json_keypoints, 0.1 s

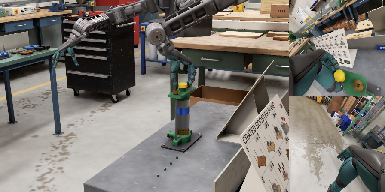R 612 -174 207, 0 0 -100, 100 0 0, 96, tips 15 -12 123, 21 106 124, 4 106 125, -13 107 122. L 182 525 256, 0 0 -100, 100 10 0, 44, tips 15 -17 124, 24 -76 125, 6 -76 125, -10 -40 66. Base. Camera 653 1930 663, -21 -93 -30, -97 23 -2
{"right": {"points": [612.3, -174.0, 327.1, 554.2, -174.0, 207.1, 670.2, -173.9, 207.1], "thumb": [15.0, -12.1, 123.1], "index": [21.1, 105.7, 124.2], "middle": [4.0, 106.3, 125.3], "ring": [-12.5, 106.7, 121.6]}, "left": {"points": [182.4, 525.1, 375.7, 214.0, 528.1, 255.6, 150.1, 521.7, 255.9], "thumb": [14.8, -17.0, 124.5], "index": [23.8, -76.2, 125.1], "middle": [6.0, -76.3, 125.2], "ring": [-10.0, -40.4, 66.3]}, "base": [0.0, 0.0, 0.000]}

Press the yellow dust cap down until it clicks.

{"right": {"thumb": [14.9, -12.0, 123.1]}, "left": {"points": [182.3, 525.1, 371.7, 214.0, 528.1, 251.6, 150.0, 521.7, 251.8], "thumb": [15.0, -17.5, 124.2], "index": [23.7, -75.6, 125.1], "middle": [6.0, -75.7, 125.3], "ring": [-10.0, -40.4, 66.4]}, "base": [-0.1, -0.1, 0.000]}
